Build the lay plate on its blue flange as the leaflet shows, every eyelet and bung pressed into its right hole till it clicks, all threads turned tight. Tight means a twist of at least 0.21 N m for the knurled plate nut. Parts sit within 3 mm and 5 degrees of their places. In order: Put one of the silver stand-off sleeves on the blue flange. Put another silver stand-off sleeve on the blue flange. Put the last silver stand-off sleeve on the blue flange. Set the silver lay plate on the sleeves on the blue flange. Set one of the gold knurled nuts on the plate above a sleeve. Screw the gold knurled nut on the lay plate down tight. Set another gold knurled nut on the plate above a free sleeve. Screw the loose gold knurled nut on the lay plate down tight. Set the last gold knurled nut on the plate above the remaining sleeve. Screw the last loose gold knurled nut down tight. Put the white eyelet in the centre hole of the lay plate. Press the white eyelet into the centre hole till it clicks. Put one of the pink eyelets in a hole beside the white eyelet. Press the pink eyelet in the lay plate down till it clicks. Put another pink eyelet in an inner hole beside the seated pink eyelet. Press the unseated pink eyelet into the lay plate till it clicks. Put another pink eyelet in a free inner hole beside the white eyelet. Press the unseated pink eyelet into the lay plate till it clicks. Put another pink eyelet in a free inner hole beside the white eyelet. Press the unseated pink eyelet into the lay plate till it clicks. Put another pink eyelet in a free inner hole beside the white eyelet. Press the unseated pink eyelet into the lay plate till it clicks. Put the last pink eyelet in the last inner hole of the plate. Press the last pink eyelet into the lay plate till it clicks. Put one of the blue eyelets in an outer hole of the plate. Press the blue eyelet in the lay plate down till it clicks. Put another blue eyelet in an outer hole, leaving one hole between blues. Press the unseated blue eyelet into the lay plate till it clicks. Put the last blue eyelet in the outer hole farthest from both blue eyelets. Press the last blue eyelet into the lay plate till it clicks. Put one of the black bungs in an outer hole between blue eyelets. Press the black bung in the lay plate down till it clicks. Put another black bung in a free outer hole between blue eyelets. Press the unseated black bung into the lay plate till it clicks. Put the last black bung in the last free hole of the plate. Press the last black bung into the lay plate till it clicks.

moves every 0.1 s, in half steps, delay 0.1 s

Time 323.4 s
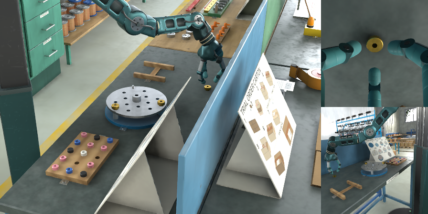C530 R553720691500600500403500523042t500471652i525515652m475515652e478651664

hold
R501502498
R500518497
R500534497
R500542497
R503536500
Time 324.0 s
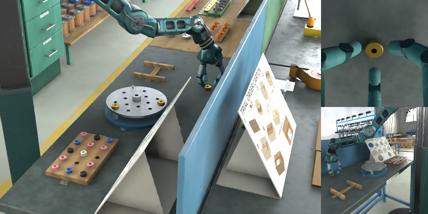C530 R552725690500600500403500523042t500471652i525515652m475515652e479650664

R500524500
hold
hold
hold
hold
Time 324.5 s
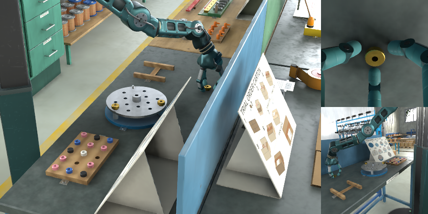C530 R553729690500600500403500523042t500471652i525515652m475515652e481647665

Rt500503500i498499500m502499500
Rt500505500i496498500m504498500
hold
Rt500505500i496498500m504498500
Rt500505500i496497500m504498500
Rt500505500i496498500m504498500
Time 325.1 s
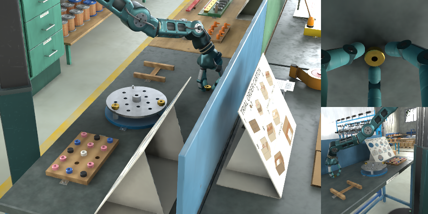C530 R553729690500600500403500523032t500477652i521512652m479512652e481648665

Rt500505500i496497500m504498500
Rt500505500i496497500m504498500
Rt500500499i495497500m504498500
Rt500505498i494496497m506497497
Rt500513494i484491491m516491491
Rt500521489i476486483m524486484
